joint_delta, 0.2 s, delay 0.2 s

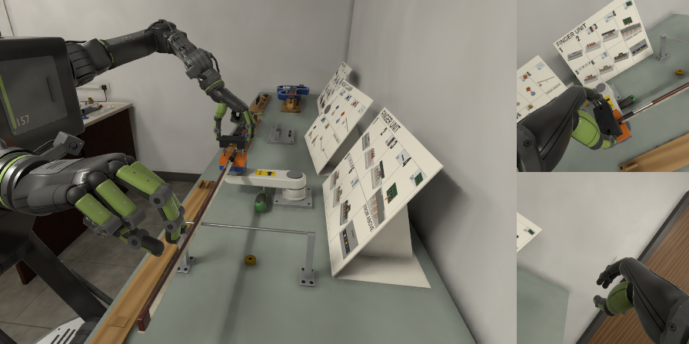R joints 103 83 -112 125 -2 -48 95, 539 -363 270, 72 -8 -69, 68 -9 72, 20, tips 15 29 124, 23 64 125, 7 65 125, -10 40 66, -22 39 59. L joints 117 61 -120 119 68 -52 70, 488 218 184, -1 -17 -99, -100 1 0, 67, tips 15 -7 125, 24 -89 126, 6 -88 125, -10 -42 56, -22 -42 51. Torso joints 457. Base. Camera 673 -617 470, -12 90 -42, 99 14 1

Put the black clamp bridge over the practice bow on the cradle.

Rt500500500i500499500m500500500r500500500l500500500 L486500497501480508511485t501478498i499510500m500512499r500500500l501501501 B500500500
